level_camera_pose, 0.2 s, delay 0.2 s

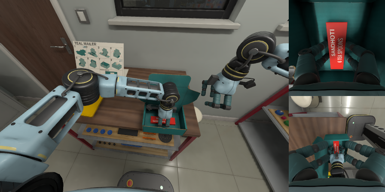R 259 337 262, -11 99 -2, -11 -3 -99, 34, tips 19 -25 109, 19 25 110, -19 25 109, -19 -25 110. L 100 521 279, 0 100 0, 10 0 100, 37, tips 19 26 131, 19 -27 131, -19 -26 131, -19 27 131. Base. Head 6 49. Camera 1289, 0 75 66, 100 0 0
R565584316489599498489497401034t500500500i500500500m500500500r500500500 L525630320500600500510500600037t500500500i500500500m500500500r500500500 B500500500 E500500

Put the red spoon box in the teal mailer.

R565584316489599498489497401033t500500501m500501500 L525630320500600500510500600047t500505500i500495500m500495500r500505500
